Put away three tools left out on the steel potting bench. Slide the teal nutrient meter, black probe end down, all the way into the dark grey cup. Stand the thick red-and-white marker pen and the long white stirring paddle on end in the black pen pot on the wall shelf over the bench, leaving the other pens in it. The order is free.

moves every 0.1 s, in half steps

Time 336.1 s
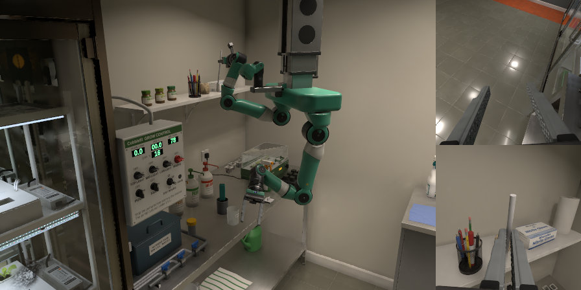C516 R505520764457507590590502543007e515572707 L535678561480561424402481510060e600669610

B480481499
B491491499
hold
hold
hold
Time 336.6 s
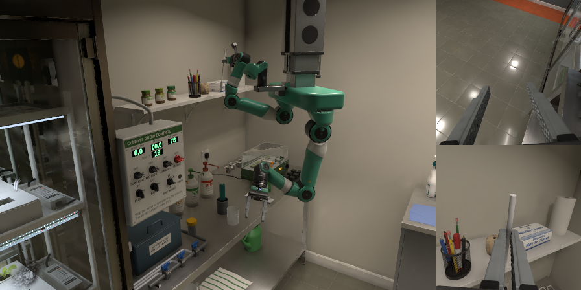C516 R509520771457507590590502543007e519572713 L539678567480561423402480510060e604669616

hold
hold
R486470492503492501500
R473438485506484504500
R461404476509476507500
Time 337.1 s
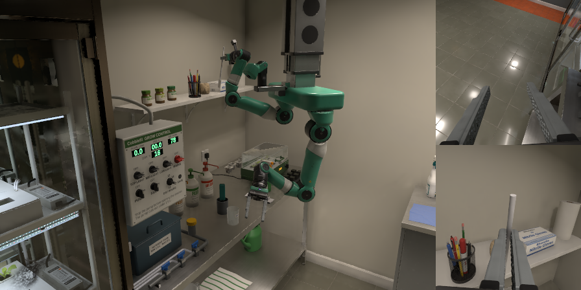C516 R506513769452505588588502548007e520568713 L539678567480561423402480510060e604669616

R452388471512472508500
R445380468514468508500
R437386469513466506500
R425414484511468506500
R416448505509474507500
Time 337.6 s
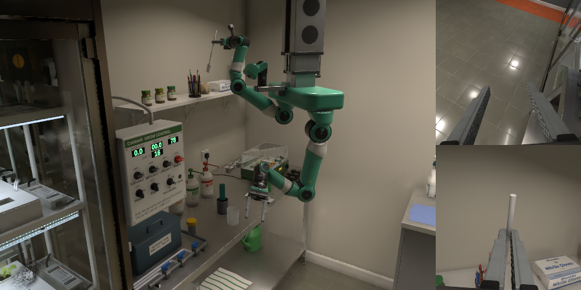C516 R492490764434496575575501566007e528552715 L539678567480561424402480510060e604669616

R418482525507482506500
R423504540504490505500
R433518549501494502500
R443528552498498501500
R455540545493498494500
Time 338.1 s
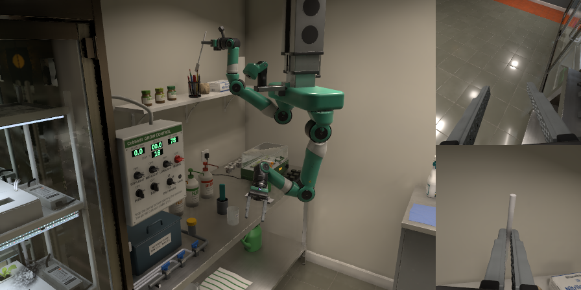C516 R476492773429494570570502571007e528554726 L539678567480561424402480510060e604669616

R465552537487498490500
R474558532483500485500
R477562528483500483500
R476562526483500483500
R476562526481500484500
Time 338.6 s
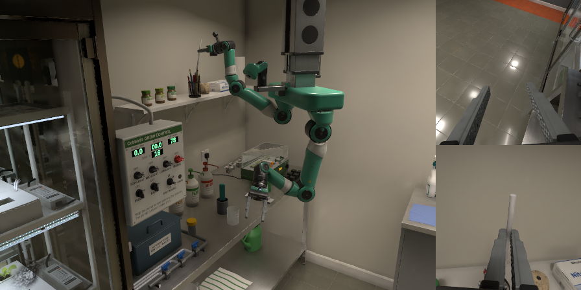C516 R470505780429511570570503571007e528556731 L539678567480561424402480510060e604669616

R478562526481500484500
R480560525483498485500
R482560526484498487500
R486558525486498491500
R488554524486500492500
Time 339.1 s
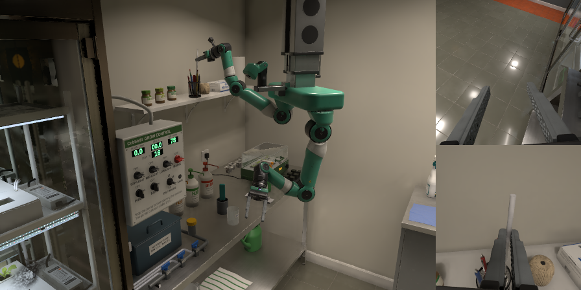C516 R466519786430526567570505571007e529557736 L539678567480561424402480510060e604669616

R490552523486500492500
R492542518489500494500
R494530513492500497500
R496516506
R499508503497500499500
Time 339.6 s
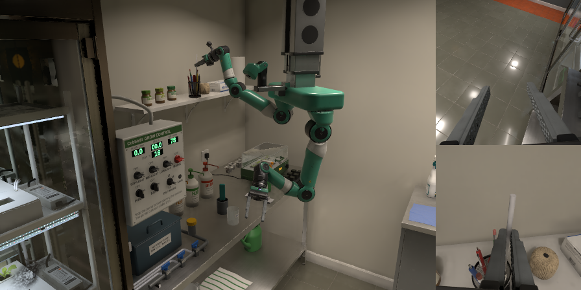C516 R464526789431533565570507571007e528560739 L539678567480561424402480510060e604669616

hold
hold
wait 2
R500500500500500500523
hold
hold
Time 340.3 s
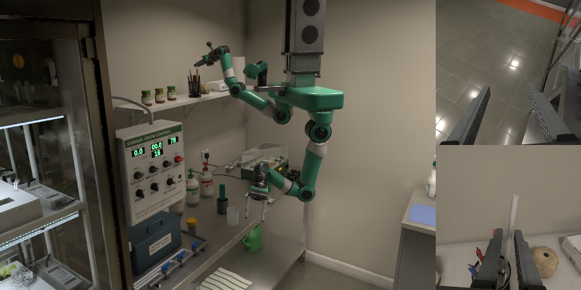C516 R465526789432534565570507571025e529560739 L539678567480561424402480510060e604669616

hold
hold
hold
R514492486500500500520 L500500500500500500521
R530482471500500500529
R544474457
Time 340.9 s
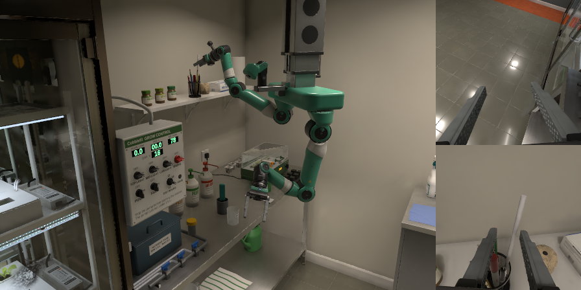C516 R467525787432534565570507571044e528560739 L539678567480561423402480510079e604669616

R548472453500500500521
R545474457
R541478463
R525486475
R513494489
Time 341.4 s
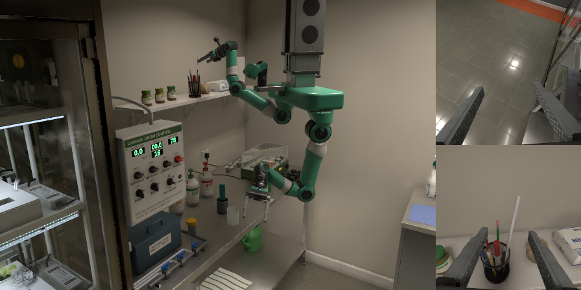C516 R476520778431533565570507571065e528557734 L539678567480561423402480510080e604669616

hold
hold
hold
R511498474507500506505
R525494448514500514511
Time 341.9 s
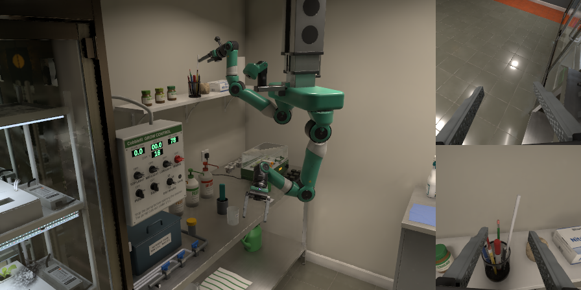C516 R477519777431532565570507571065e528558733 L539678567480561424402480510080e604669616

R539492423521500522500
R544492414525500525515
R544494419521500522500
R538496432518502519500
R525498458
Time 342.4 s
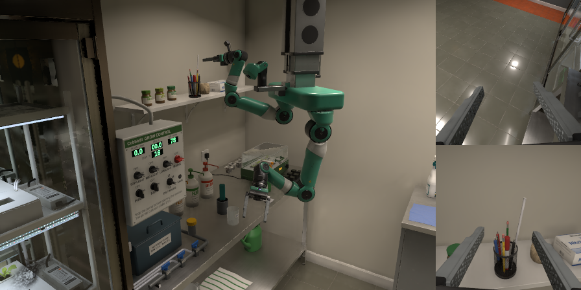C516 R487518758427508568569507572080e520569717 L539678567480561423402481510080e604669616

R512500480
hold
R499500498500500500500
hold
hold
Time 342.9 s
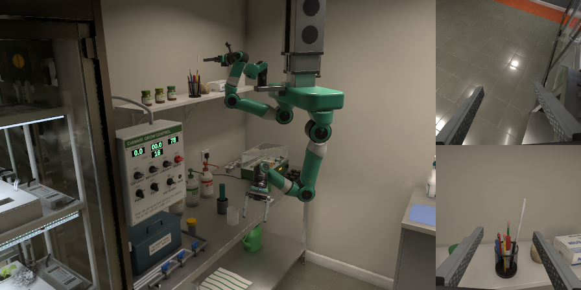C516 R487517757428507569569507572080e519571713 L539678567480561423402480510080e604669616

R500500500
hold
hold
hold
hold
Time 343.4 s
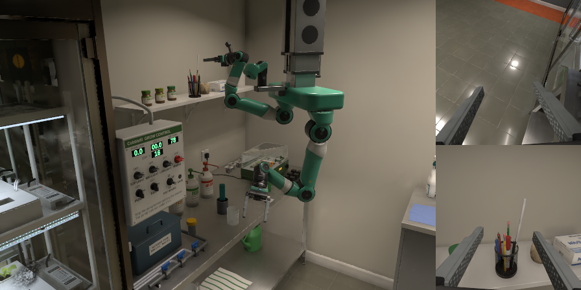C516 R487517757428507569569507572080e519571713 L539678567480561424402480510080e604669616

done
